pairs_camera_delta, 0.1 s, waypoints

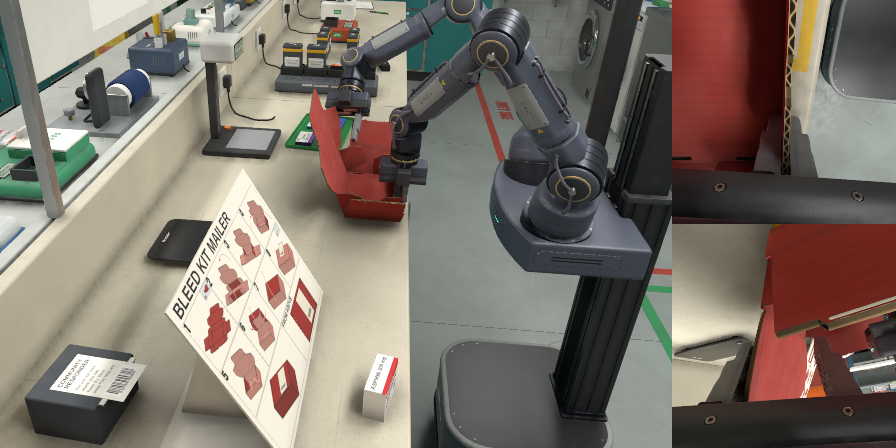R 17 -227 1607, -17 93 -34, 96 7 -28, 51. L 156 -44 1532, -4 86 51, 100 8 -5, 4. Base. Camera 744, 3 -87 -50

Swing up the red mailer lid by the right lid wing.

R: position x=+21 y=-2 z=-5 rotation rx=+0.9 ry=-6.0 rz=-0.9 grip=-1 | L: position x=+1 y=+3 z=+5 rotation rx=-0.4 ry=+1.5 rz=-0.3 grip=-4 | base forward=+0 left=+0 turn_left=+0.0
